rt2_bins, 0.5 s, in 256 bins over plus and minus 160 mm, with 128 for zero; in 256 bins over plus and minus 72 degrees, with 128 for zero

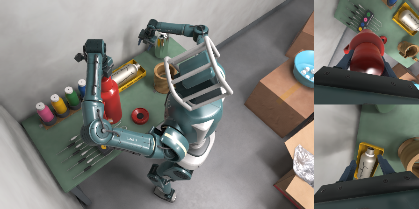R 562 -452 249, 29 1 -96, -95 -15 -29, 62. L 402 142 607, -1 1 -100, 3 -100 -1, 70. Base. Camera -72 590 1444, 23 -48 -85, -87 -49 5

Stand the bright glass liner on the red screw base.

0 103 52 178 99 138 155 111 128 128 128 128 128 128 115 128 128 128
